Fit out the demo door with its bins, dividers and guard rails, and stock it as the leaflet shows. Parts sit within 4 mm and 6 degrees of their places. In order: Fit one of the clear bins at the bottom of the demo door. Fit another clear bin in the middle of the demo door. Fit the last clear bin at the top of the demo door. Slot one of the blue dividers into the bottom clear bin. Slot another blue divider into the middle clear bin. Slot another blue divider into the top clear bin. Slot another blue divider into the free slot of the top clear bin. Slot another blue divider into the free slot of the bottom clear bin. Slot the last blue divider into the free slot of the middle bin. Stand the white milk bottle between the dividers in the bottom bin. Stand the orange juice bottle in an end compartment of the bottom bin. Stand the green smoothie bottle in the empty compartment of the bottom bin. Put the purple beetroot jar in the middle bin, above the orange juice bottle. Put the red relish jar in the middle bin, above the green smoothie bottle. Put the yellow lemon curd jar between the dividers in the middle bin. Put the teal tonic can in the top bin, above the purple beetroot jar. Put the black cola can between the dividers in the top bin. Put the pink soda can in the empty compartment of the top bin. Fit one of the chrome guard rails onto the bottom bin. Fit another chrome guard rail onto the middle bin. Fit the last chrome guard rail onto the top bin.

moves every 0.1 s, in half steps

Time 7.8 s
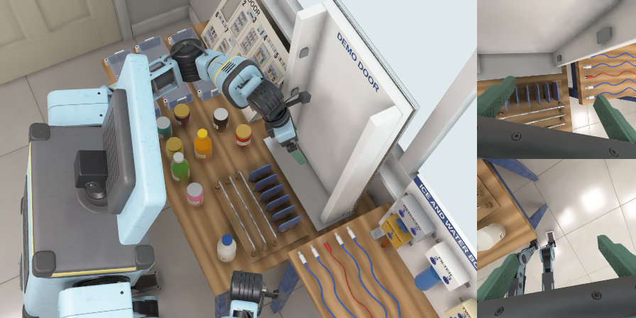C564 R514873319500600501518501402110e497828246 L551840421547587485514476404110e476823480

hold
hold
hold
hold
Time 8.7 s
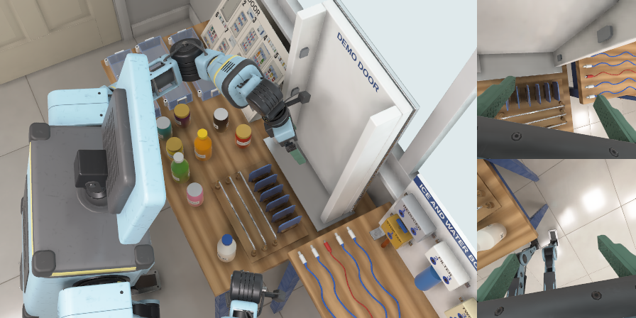C564 R514872319501600503518503402110e496828245 L550841422546588485512477403109e475824481

R522464517526502500500 L445536556507518508460
R527454521533502500500 L434544567508522509460
R528450522534502502500 L430546572510522510470
R528450522536502500500 L429546574510522510500
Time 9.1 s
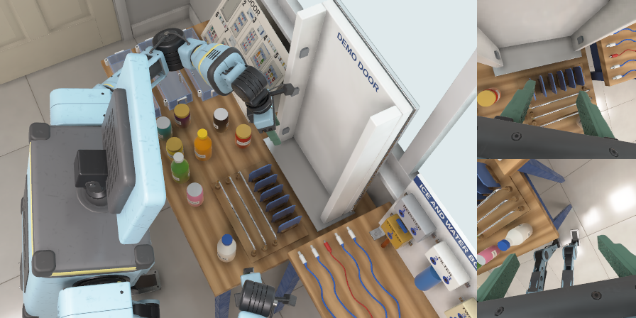C564 R520862324500597525517525405110e492826241 L536850436538591484499483401051e461828493

R529448521534502499500 L430546572510524510500
R528448520534502499500 L429548571510524510500
R529448521536502500500 L429546571510524510500
R529448521536500500500 L429546571510522510500e416486533
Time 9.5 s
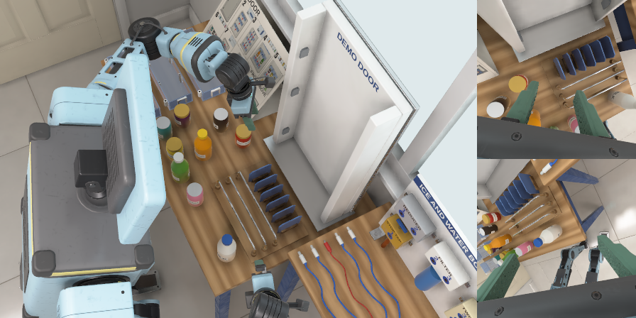C564 R526851328502587550516549414110e489825238 L520860453528595484481489402050e442829503

R528446520534502499500 L427546573510522510500
R528446520534502499500 L426546571510522510500
R528448520534502499500e494500495 L427546570508524509500
R529448518536502500500e494500495 L429546571508524509500
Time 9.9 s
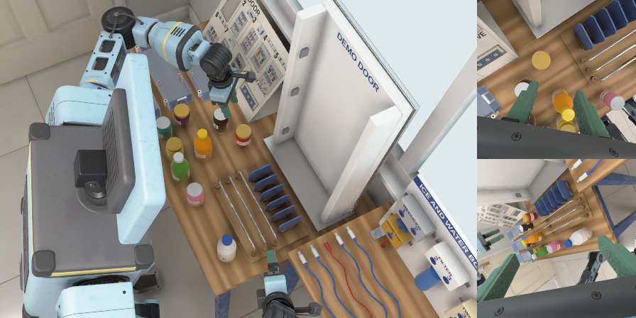C564 R532839332503571571516570430110e488826236 L504871468519597486465494407050e423824508

R528446517536502500500 L429544571509522507500
R526450515534502499500 L427546570509522507500
R520460513528502497500 L427546570509524507500
R514472508521502499500 L426546571509524507480
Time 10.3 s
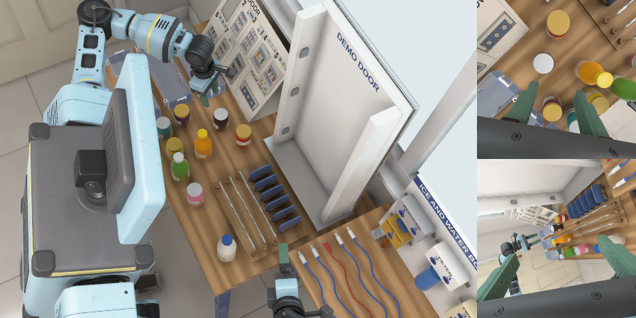C564 R538828336505551586516585449110e487827236 L488881484511599490449497414050e407817508

R506484505513500500500 L427544570508524506500
L427546570508524506500
L428546568508522506500
L425546568508522506500
